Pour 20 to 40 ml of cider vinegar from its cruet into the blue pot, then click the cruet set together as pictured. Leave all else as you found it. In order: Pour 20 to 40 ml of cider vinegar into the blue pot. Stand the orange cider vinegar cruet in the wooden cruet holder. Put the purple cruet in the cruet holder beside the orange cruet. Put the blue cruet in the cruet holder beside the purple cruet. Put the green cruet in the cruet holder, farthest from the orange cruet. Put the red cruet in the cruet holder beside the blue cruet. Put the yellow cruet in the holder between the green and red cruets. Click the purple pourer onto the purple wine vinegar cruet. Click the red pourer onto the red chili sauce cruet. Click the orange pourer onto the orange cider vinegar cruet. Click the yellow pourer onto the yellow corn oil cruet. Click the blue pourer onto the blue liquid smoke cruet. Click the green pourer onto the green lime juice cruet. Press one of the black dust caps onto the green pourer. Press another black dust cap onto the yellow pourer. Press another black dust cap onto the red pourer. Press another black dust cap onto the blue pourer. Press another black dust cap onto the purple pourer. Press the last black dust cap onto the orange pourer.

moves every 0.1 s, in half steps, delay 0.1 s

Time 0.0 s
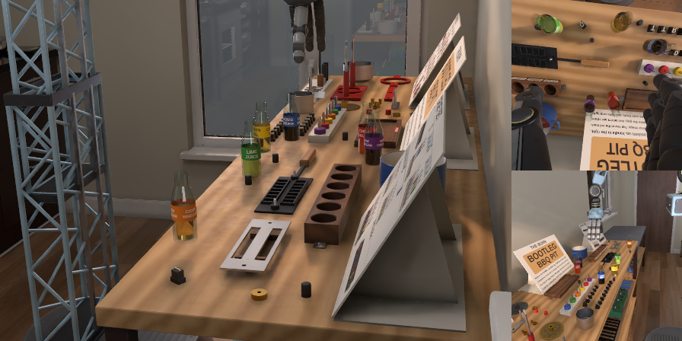C517 R527566708500600500520500598152t500408676i530590678m500590678r470590678e473394707

hold
B500500497
B501500490
B502500479
R500500497 B503500467
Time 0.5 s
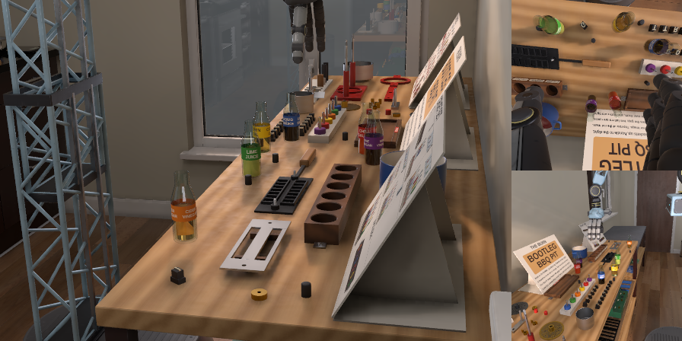C517 R526566704500600500523500597152t500408676i530590678m500590678r470590678e472394704

R499500496 B503500456
B504500447
B505500440
B506500433
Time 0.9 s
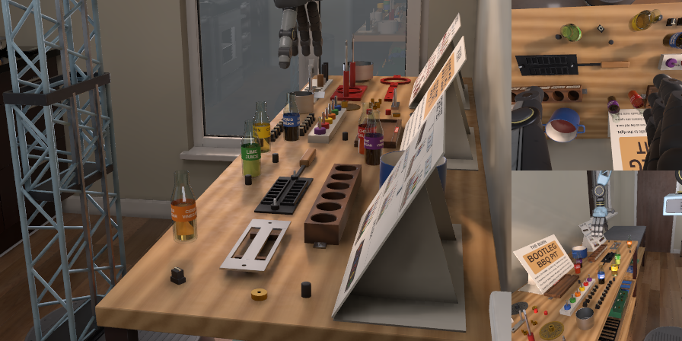C517 R518566684500600500536500593152t500408676i530590678m500590678r470590678e465394692

B506500427
R499500498 B506500422
B506499420
B506499420
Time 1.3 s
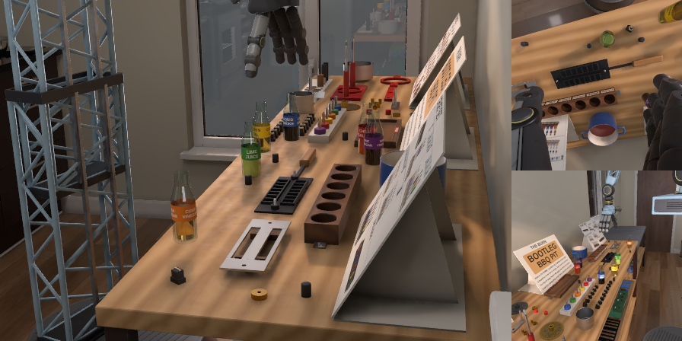C517 R501566656500600500555500583152t500408676i530590678m500590678r470590678e451394675

B506499421
B506499424
B506500427
B506500433
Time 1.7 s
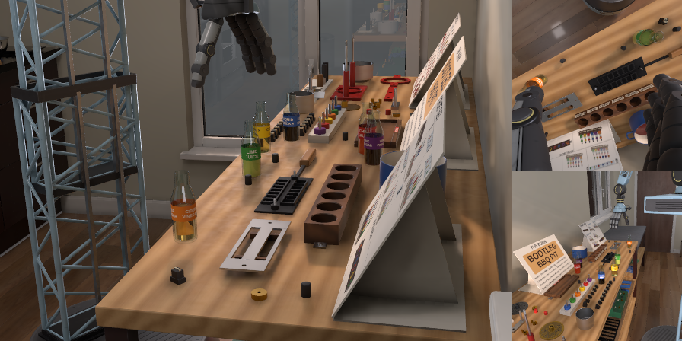C517 R479566632500600501572500569152t500408676i530590678m500590678r470590678e434394661

B505500439
B504500448
B503500457
B503500468
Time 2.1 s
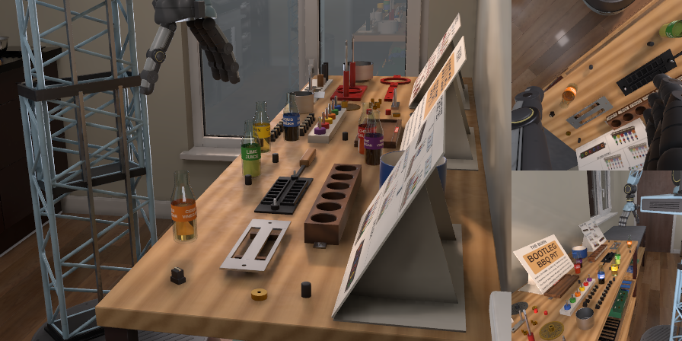C517 R460566618500600501582500558152t500408676i530590678m500590678r470590678e420394654

R501500502 B502500478
R504500502 B501500490
hold
hold
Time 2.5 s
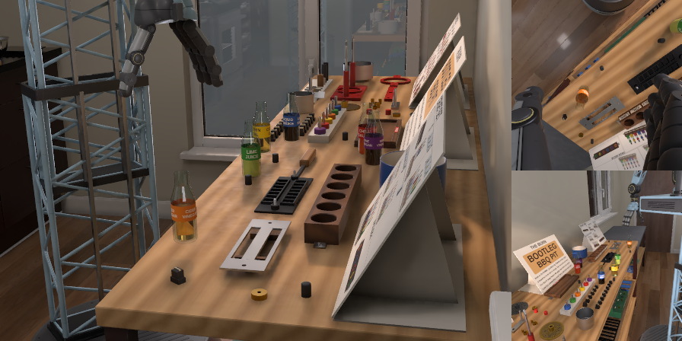C517 R455566615500600501584500554152t500408676i530590678m500590678r470590678e417394652

hold
hold
R501502489499506498500t500501500i500499500m500499500r500499500
R505506478496514498500t500504500i500496500m500496500r500496500
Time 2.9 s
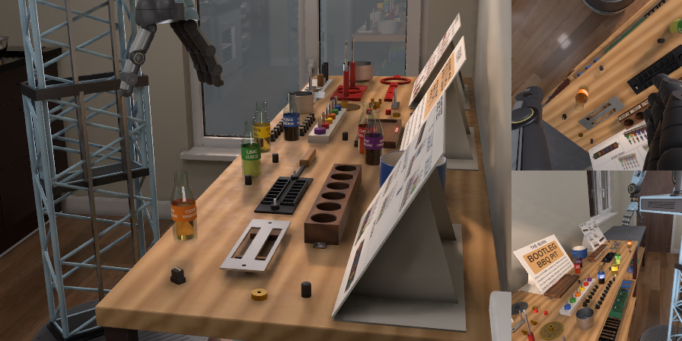C517 R455566614500600500585500553152t500408676i530590678m500590678r470590678e417394652

R507516468493524495500t500507500i500492500m500492500r500492500
R509526464489532493500t500510500i500490500m500490500r500490500
R508530462489536493500t500510499i500490499m500490499r500490499
R508528465488536495500t500509499i500490499m500490499r500490499
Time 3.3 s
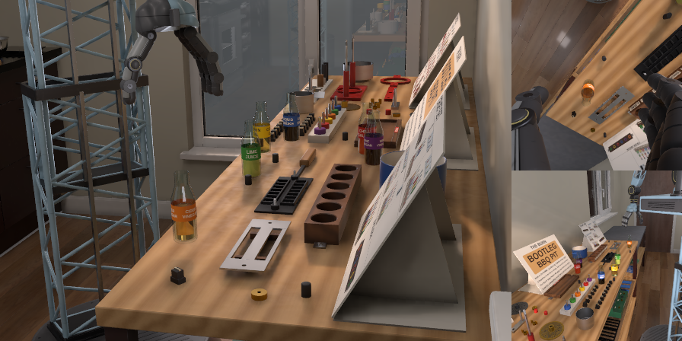C517 R457571607503600494594499535137t500418676i530579678m500579678r470579678e422397650

R507524468486538496500t500507500i500490500m500490500r500490500
R507522471486538496500t500506500i500490500m500490500r500490500
R508522472486538496500t500507500i500489500m500489500r500489500
R507524471486536499500t500507500i500488500m500488500r500488500
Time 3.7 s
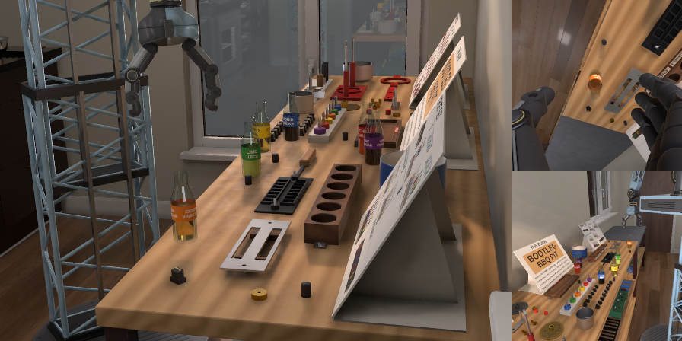C517 R459576601504599485600498509117t500426676i530566678m500566678r470566678e434401651

R507522471484536500500t500508499i500488500m500488500r500488500
R511522473486536501500t500508499i500489500m500489500r500489500
R511522473486538501500t500509500i500489500m500489500r500489500
R509524470486538501500t500510500i500489500m500489500r500489500
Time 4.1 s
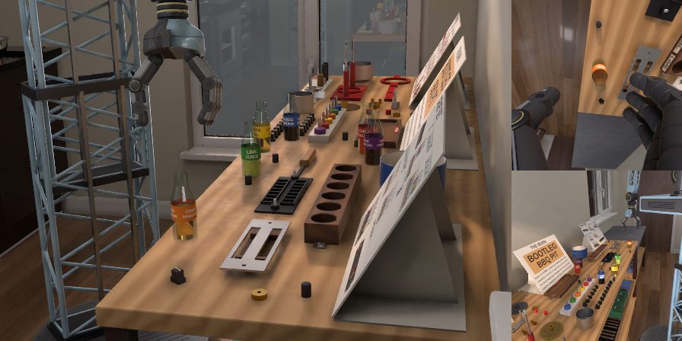C517 R460580594498597475598497483094t500435676i530552678m500552678r470552678e452406655

R507526468485536504500t500510500i500495500m500495500r500495500
R509528467485536504500t500511500i500495500m500495500r500495500
R512532464487536506500t500511500i500496500m500496500r500496500
R511534463487536506500t500510500i500496500m500496500r500496500
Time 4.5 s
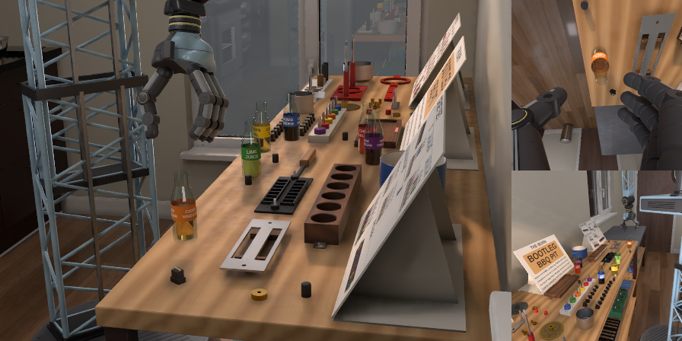C517 R462586587489594468591496458075t500446676i530545678m500545678r470545678e470417660

R510536468491526505500t500503500
R506536479493516504500t500517498i500489499m500489499r500489499
R502524490496508501500t500502500i500499500m500499500r500499500
Rt500503500i500499500m500499500r500499500
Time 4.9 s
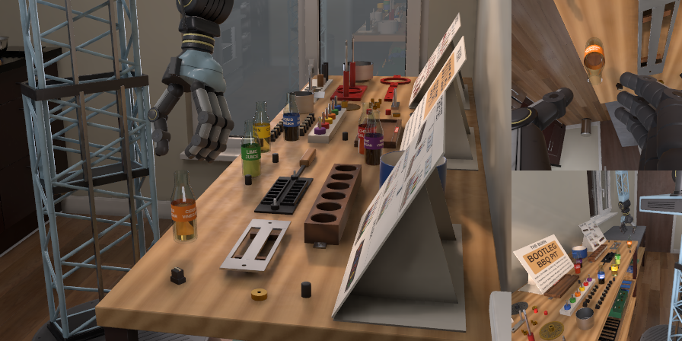C517 R463593582482592466584496446057t500458675i530538678m500538678r470538678e481428663

Ri500504500m500505500r500505500
R498500501i500503500m500503500r500503500
hold
hold
hold
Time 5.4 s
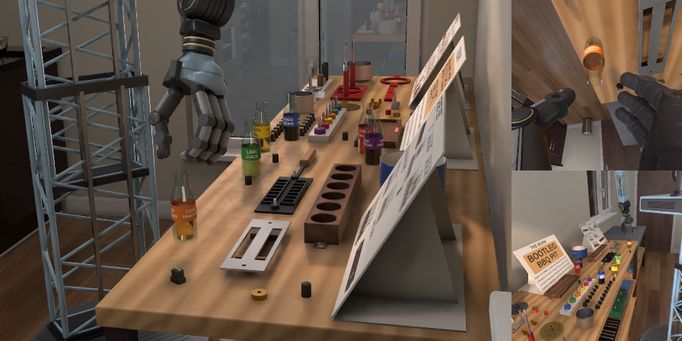C517 R463593582482592465584496446063t500456676i530542678m500542678r470542678e481428663

R497500500
hold
hold
hold
R496520498
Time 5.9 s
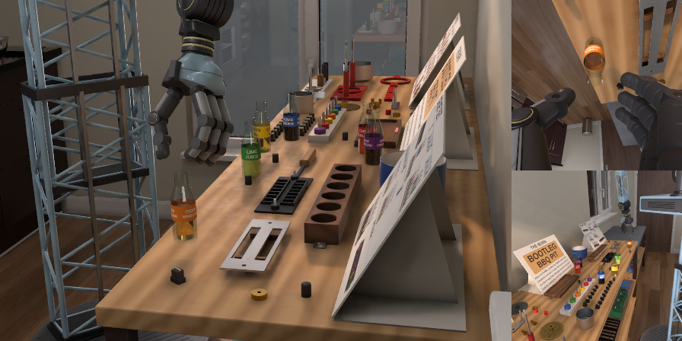C517 R463593582482592465584496446063t500456676i530542678m500542678r470542678e481428663

R495546497
R495574497
R499586496
R499586498
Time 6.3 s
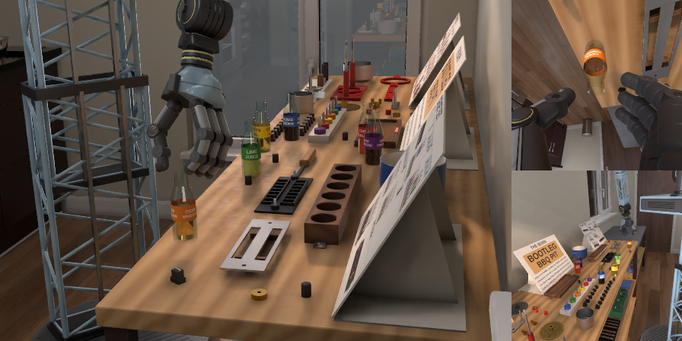C517 R462603582482592466584496446063t500456676i530542678m500542678r470542678e483439658

R500576500t500502500i500499500m500499500r500499500
R498558501500500500500t500505500i500495500m500495500r500495500
R498540501t500509500i500492500m500492500r500492500
R500518500t500511500i500489500m500489500r500489500
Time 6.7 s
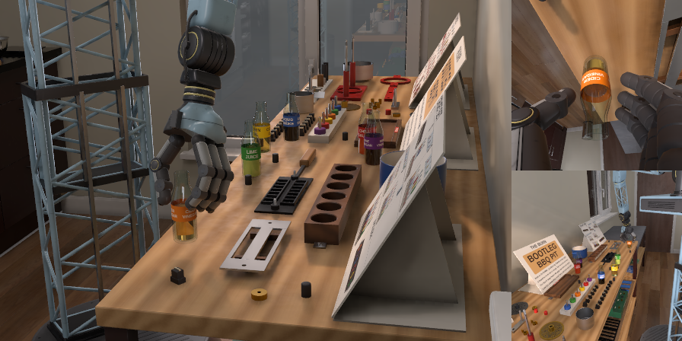C517 R462618581482592466584497446059t500458676i530540678m500540678r470540678e485451655

Rt500512500i500488500m500488500r500488500
R500500500t500512500i500488500m500488500r500488500
Rt500499500i500489500m500493500r500489500
Rt500515495i500495498m500492497r500495498
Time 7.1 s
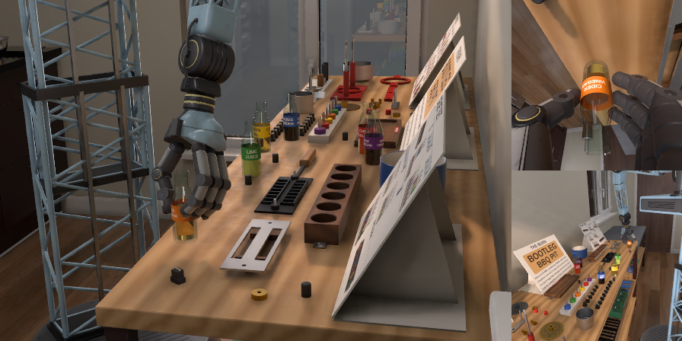C517 R462619581482592466584496446040t500468677i530527678m500531679r470527678e485451655

Rt500530488i500490496m500484495r500490496
R501490502t500543479i500485493m500478492r500485493
R504472502t500537482m500473491r500487495
R520458509t500536483i500481493m500463488r500489497
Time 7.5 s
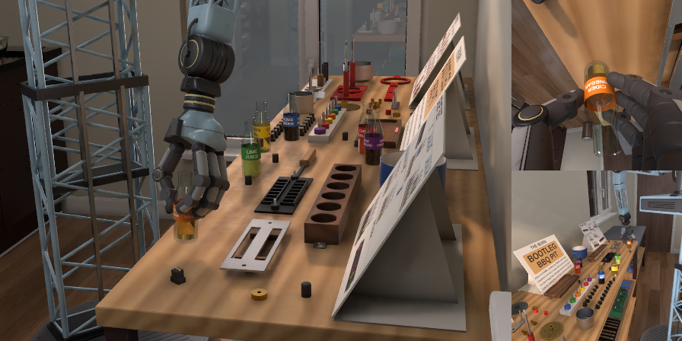C517 R462618582482592466584496446037t500476673i530523677m500537679r470515673e485449656

R548450523502502499500t500533484i500479492m500461487r500495499
R580452537503502497500m500460487
R599458548503502497500i500478492
R607466551502504496500
